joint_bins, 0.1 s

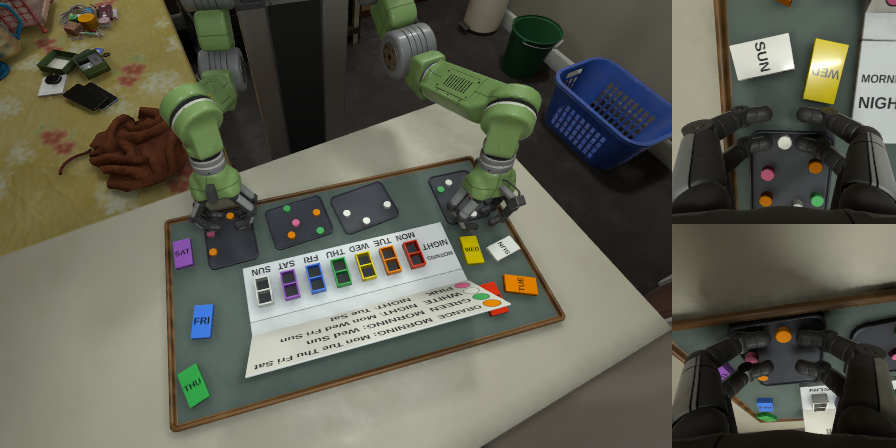R joints 8 -35 48 109 131 133 39, 404 -238 14, 28 -3 -96, 10 99 0, 23, tips 18 -20 130, 18 20 131, -18 20 131, -18 -20 131. L joints 12 -25 72 63 144 116 -139, 520 278 13, 28 1 -96, 2 -100 -1, 23, tips 18 20 131, 18 -20 131, -18 -20 131, -18 20 130. Torso joints 634. Base. Camera 810 -107 666, -48 12 -87, 23 97 0

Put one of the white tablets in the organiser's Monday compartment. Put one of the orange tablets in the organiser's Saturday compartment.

128 128 127 128 128 127 128 28 128 128 128 128 128 128 128 128 128 128 128 128 128 128 128 128 128 128 128 28 128 128 128 128 128 128 128 128 128 128 128 128 128 128 128 128
